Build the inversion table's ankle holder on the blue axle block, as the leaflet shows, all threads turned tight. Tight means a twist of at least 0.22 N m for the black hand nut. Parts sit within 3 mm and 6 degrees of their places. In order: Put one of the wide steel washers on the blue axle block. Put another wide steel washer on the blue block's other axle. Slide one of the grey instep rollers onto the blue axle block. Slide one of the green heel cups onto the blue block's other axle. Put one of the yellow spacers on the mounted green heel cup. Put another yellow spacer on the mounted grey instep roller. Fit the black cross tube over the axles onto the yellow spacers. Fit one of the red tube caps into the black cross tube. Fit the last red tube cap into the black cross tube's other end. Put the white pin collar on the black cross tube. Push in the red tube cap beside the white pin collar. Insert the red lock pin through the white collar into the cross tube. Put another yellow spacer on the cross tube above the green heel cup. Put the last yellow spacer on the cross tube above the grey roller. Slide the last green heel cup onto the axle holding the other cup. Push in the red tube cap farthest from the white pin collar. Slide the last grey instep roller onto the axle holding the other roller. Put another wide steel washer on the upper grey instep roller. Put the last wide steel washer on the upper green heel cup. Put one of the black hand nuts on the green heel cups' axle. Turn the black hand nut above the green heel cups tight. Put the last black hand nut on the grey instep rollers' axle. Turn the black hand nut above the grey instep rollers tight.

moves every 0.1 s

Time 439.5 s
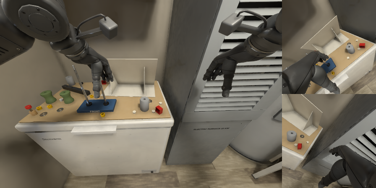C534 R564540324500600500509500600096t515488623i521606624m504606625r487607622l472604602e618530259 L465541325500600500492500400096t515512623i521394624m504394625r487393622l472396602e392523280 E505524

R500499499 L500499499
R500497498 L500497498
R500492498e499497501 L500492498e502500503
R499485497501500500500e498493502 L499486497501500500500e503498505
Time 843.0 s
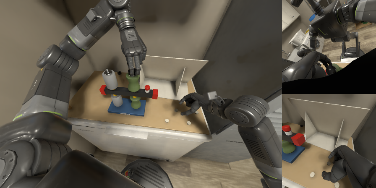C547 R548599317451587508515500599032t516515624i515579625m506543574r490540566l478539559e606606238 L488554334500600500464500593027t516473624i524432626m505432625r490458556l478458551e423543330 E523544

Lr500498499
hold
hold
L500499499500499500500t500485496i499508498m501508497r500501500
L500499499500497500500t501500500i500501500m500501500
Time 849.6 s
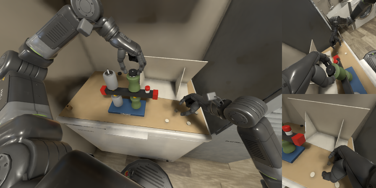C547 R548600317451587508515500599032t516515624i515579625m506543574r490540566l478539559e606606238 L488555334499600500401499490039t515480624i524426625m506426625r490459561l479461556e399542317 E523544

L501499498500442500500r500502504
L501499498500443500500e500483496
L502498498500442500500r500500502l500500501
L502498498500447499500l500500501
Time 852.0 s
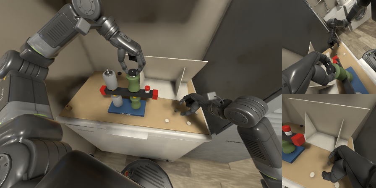C547 R548599317451587508515500599032t516515624i515579625m506543574r490540566l478539559e606606238 L488555334500600500402500518027t518473624i523430625m505431625r490460559l479460554e400542317 E523544

L500499499500553500500t497472489m500515494r500499497l500499498e531502521
L500499498500487500500
hold
Lt497471489m501513495r499499499l500499499
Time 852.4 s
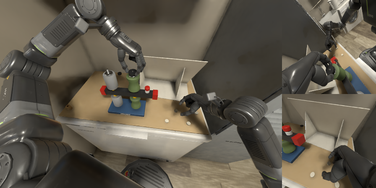C547 R548600317451587508515499599032t516515624i515579625m506543574r490540566l478539559e606606238 L488555334500600500401500517027t511472624i524432625m505430625r490459557l478459552e401542319 E523544

Lt503473490m501516494l500499499
hold
L501498500501501500500t506469488i498516495m499519493r500498499
L500498500501507500500t506468487
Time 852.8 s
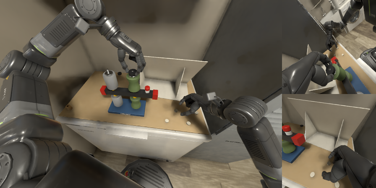C547 R548600317451587508515500599032t516515624i515579625m506543574r490540566l478539559e606606238 L488555334500600500402500518027t512473624i525432625m506430625r490457556l478458551e401542318 E523544

L500499500500512500500t506467487m499519492
L501499500500514500500i497517495
L501499500500514500500
L500499499501514500500
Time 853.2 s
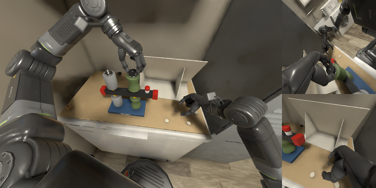C547 R548600317451587508515500599032t516515624i515579625m506543574r490540566l478539559e606606238 L488555334500600500406500535026t517473624i525431625m505432625r490457556l478458551e404543321 E523544

L500499499501514500500
L500499498500515500500t499467486i497518494m501516493
L500499498500513500500
L499499498500508500500
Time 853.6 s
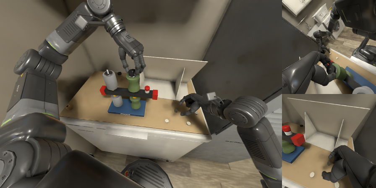C547 R548600317451587508515500599032t516515624i515579625m506543574r490540566l478539559e606606238 L488555334500600500415500552026t521472624i524430625m505433625r490457556l478458551e408543323 E523544

Lt494467486m501515494
L500499498500499500500
Lt492468487
hold
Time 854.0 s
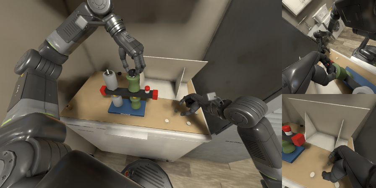C547 R548600317451587508515500599032t516515624i515579625m506543574r490540566l478539559e606606238 L488555334500600500415500552026t521472624i524430625m505433625r490457556l478458551e408543323 E523544

hold
Lt491468486
Lt496479493i498513497m500510496
Lt498495499i500503499m500503499
Lt500501500i500499500m500499500
Lt500501500i500499500m501498500
Lt499501500i500498500m501498500
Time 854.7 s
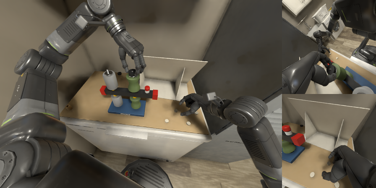C547 R548600317451587508515500599032t516515624i515579625m506543574r490540566l478539559e606606238 L488555334500600500415500553030t522475624i524428625m505430625r490457556l478458551e408543323 E523544

Lt499502500i500498500m500498500
Lt498508500i500494500m500494500r500501502l500501501
Lt496510500i500493500m500490500r500504503l501502505
Lt496507500i500496500m501493500r500501505l500501503
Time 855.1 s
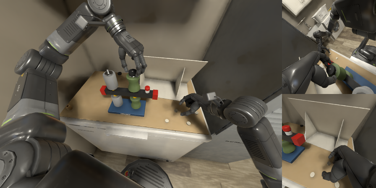C547 R548600317451587508515500599032t516515624i515579625m506543574r490540566l478539559e606606238 L488555334500600500415500553043t519481624i524423625m505424625r490458558l478459553e408543323 E523544

Lt496503500m501498500r500501503l501501505
Lr500499505l501501504
hold
L500497498500499500500l500501502
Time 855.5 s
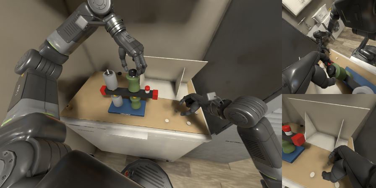C547 R548600317451587508515500599032t516515624i515579625m506543574r490540566l478539559e606606238 L488555334500600500415500553048t516484624i524422625m506422625r490459564l479461558e408543323 E523544

L500492498500496500500r500500502
L499486499501491500500l500500501
L498481502501487500500
L494481507500484500500r500501501
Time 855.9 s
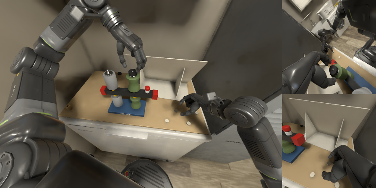C547 R548600317451587508515500599032t516515624i515579625m506543574r490540566l478539559e606606238 L488551335500600501410500543048t516484624i524422625m506422625r490459565l478461559e407541322 E523544

L485488518500481500500
L477495528500480500500
L474498532500481500500
L474499533500481500500
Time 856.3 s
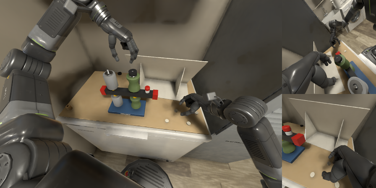C547 R548600317451587508515500599032t516515624i515579625m506543574r490540566l478539559e606606238 L480548345500600500401500517048t516484624i524422625m506422625r490460566l478461559e402541319 E523544

L474499532500481500500e487500490
L474499532501481500500e489497491
L475498532501481501500
L475499533500480501500
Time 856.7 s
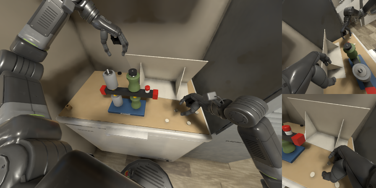C547 R548599317451587508515500599032t516515624i515579625m506543574r490540566l478539559e606606238 L467547361500600500401500485048t516484624i524422625m506422625r490460566l478461559e398540316 E523544

L476501533500480500500
L477505533501481500500
L479513534501481501500
L483522536501481500500
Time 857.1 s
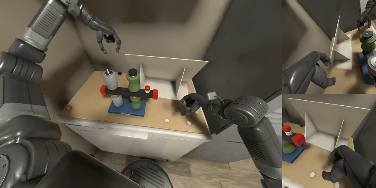C547 R548599317451587508515500599032t516515624i515579625m506543574r490540566l478539559e606606238 L458552376500600500409500458048t516484624i524422625m506422625r490460566l478461559e397542315 E523544

L488532536500481500500
L491539536500482500500
L494542535501483501500e502509503
L495543533501484501500e503508503
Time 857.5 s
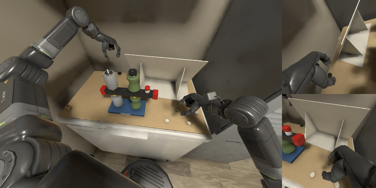C547 R548599317451587508515500599032t516515624i515579625m506543574r490540566l478539559e606606238 L454568392499600499423499436048t516484624i524422625m506422625r490460566l478461559e397546316 E523544

L496543533501484500500
L496544533501484500500
L496545534501484500500
L495544534501484500500
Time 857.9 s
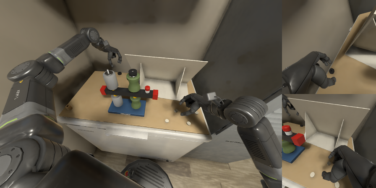C547 R548600317451587508515500599032t516515624i515579625m506543574r490540566l478539559e606606238 L451588406500600499440499420048t516484624i524422625m506422625r490460566l478461559e401551319 E523544

L495544535501483500500
L496543534501484500500
L496541531501485500500
L497536528501486500500
